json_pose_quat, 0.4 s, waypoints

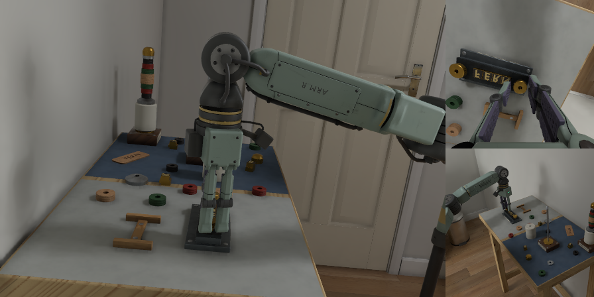R 857 159 914, 0 0 -100, 0 100 0, 34. Base. Camera 1029 792 1219, -26 -92 -28, -96 25 9
{"arm": {"position": [0.857, 0.159, 0.914], "rotation": [0.000, 0.002, -1.000, 0.001], "gripper": 0.034}, "base": [0.000, 0.000, 0.000]}

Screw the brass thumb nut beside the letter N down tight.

{"arm": {"rotation": [0.000, 0.392, -0.920, 0.001]}, "base": [0.001, 0.000, 0.000]}
